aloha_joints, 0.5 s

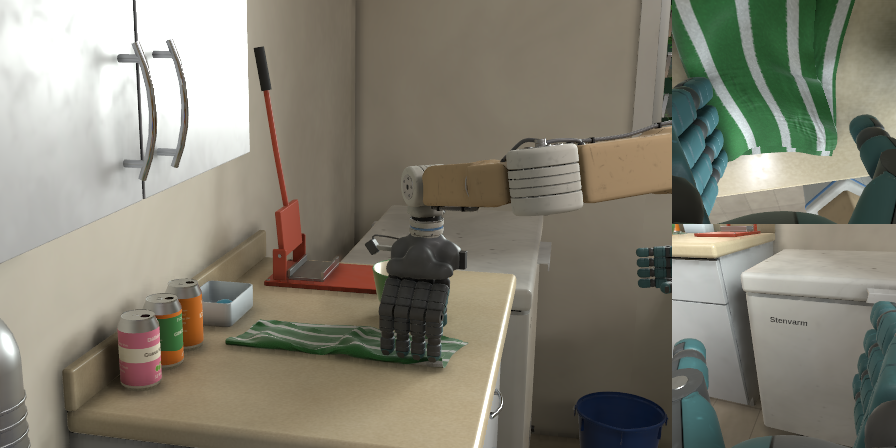R joints 28 35 25 122 -84 -26, 595 -352 850, 52 84 -13, 85 -53 -2, 156, tips 0 -96 181, 43 93 184, 14 93 184, -14 93 184, -43 93 184. L joints -11 89 104 -93 79 -44, 352 562 954, 0 -1 -100, 57 -82 1, 135, tips 0 82 180, 43 -78 184, 14 -78 184, -14 -78 184, -43 -78 184. Torso joints 552. Camera -901 1495 1521, 84 -50 -23, -51 -86 0
[-0.197, 1.554, 1.821, -1.618, 1.378, -0.772, 0.86, 0.000, 0.082, 0.180, 0.043, -0.078, 0.184, 0.014, -0.078, 0.184, -0.014, -0.078, 0.184, -0.043, -0.078, 0.184, 0.493, 0.607, 0.444, 2.134, -1.465, -0.454, 1.00, 0.000, -0.096, 0.181, 0.043, 0.093, 0.184, 0.014, 0.093, 0.184, -0.014, 0.093, 0.184, -0.043, 0.093, 0.184, 0.552]

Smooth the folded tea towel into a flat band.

[-0.184, 1.496, 1.819, -1.676, 1.403, -0.775, 0.86, 0.000, 0.082, 0.180, 0.043, -0.078, 0.184, 0.014, -0.078, 0.184, -0.014, -0.078, 0.184, -0.043, -0.078, 0.184, 0.493, 0.607, 0.444, 2.134, -1.465, -0.453, 1.00, 0.000, -0.096, 0.181, 0.043, 0.093, 0.184, 0.014, 0.093, 0.184, -0.014, 0.093, 0.184, -0.043, 0.093, 0.184, 0.552]
